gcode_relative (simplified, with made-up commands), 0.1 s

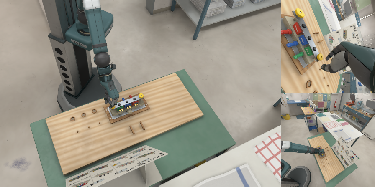R 443 -415 120, -11 -32 -94, 92 -40 3, 10, tips 15 29 124, 16 65 125, 6 43 75. Base. Camera 791 -979 1264, -17 51 -84, 90 44 8

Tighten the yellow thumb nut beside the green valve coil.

G91 G1 X0.0 Y0.0 Z0.0 A0.0 B0.0 C0.0 S28.7
M100 (thumb) 1.0 -10.0 1.0
M100 (index) 1.0 11.0 1.0
M100 (middle) -1.0 5.0 19.0
